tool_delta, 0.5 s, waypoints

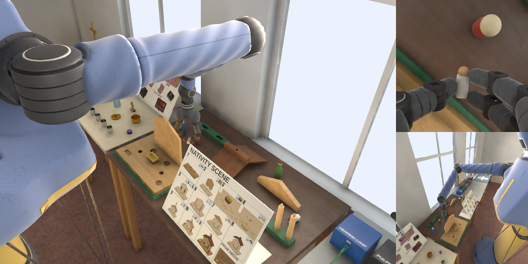R -51 959 1235, 0 100 1, 98 0 -18, 11, tips 0 -17 176, 15 18 178, -15 17 178. Base. Camera 1048, 0 60 80, 100 1 0

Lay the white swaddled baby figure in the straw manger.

R462501373498499568489t500508497i500493498m500493498 B500500500
